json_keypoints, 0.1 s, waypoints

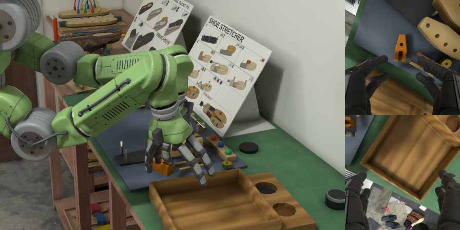R 403 -350 143, 23 -1 -97, 50 -86 12, 126, tips 18 -74 147, 18 74 147, -18 74 147, -18 -74 147. L 474 -163 75, 0 0 -100, 87 48 0, 53, tips 18 35 147, 18 -35 147, -18 -34 146, -18 35 147. Base. Camera -99 -1367 816, 39 82 -43, 91 -42 2
{"right": {"points": [375.5, -349.3, 260.2, 366.2, -287.8, 134.2, 439.3, -413.0, 152.4], "thumb": [18.4, -73.8, 146.7], "index": [18.4, 73.6, 146.7], "middle": [-18.4, 73.6, 146.7], "ring": [-18.4, -73.7, 146.7]}, "left": {"points": [474.6, -163.2, 194.5, 506.1, -145.1, 74.5, 442.1, -180.6, 74.6], "thumb": [18.1, 34.7, 146.9], "index": [18.4, -34.5, 146.7], "middle": [-18.4, -34.3, 146.5], "ring": [-18.4, 35.2, 147.1]}, "base": [0.0, 0.0, 0.000]}

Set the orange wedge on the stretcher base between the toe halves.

{"right": {"points": [376.1, -348.5, 260.8, 366.9, -287.1, 134.8, 440.0, -412.3, 153.2]}, "left": {"points": [471.3, -167.3, 193.0, 503.7, -150.4, 72.9, 437.6, -183.0, 73.1], "thumb": [18.0, 34.4, 146.8], "index": [18.4, -35.4, 146.8], "middle": [-18.4, -35.1, 146.4], "ring": [-18.4, 35.0, 147.2]}, "base": [0.3, -0.3, 0.000]}
